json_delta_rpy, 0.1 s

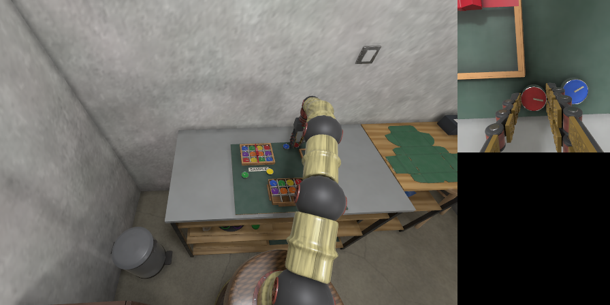R 697 -471 40, 0 0 -100, 27 96 0, 35. Base. Camera 53 161 943, 60 -20 -77, -31 -95 0

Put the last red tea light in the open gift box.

{"arm": {"position": {"x": -1.4, "y": 1.8, "z": 11.8}, "grip": 0.25}}
